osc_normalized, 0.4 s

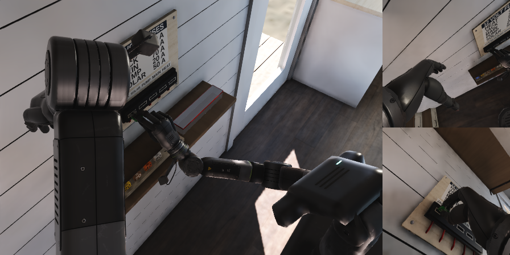R 636 -118 179, 99 -2 10, -10 13 99, 2, tips 17 38 124, 23 56 126, 6 54 124, -10 43 56, -22 42 51. L 453 151 505, 0 0 -100, -100 0 0, 96, tips 15 12 123, 21 -106 124, 4 -106 125, -13 -107 122, -28 -104 102. Base. Camera 127 289 906, 38 -51 -77, -79 -61 1

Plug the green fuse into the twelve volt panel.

[0.033, 0.001, 0.003, 0.000, 0.000, 0.000, 1.00, -0.009, -0.001, 0.000, 0.000, 0.000, 0.000, -0.002, 0.011, 0.005, 0.000, 0.000, 0.000, 0.000, 0.000, 0.000, -0.006, 0.001, 0.002, 0.000, 0.000, 0.000, -1.00, 0.000, 0.000, 0.000, 0.000, 0.000, 0.000, 0.000, 0.000, 0.000, 0.000, 0.000, 0.000, 0.000, 0.000, 0.000, 0.000, 0.000, 0.000]
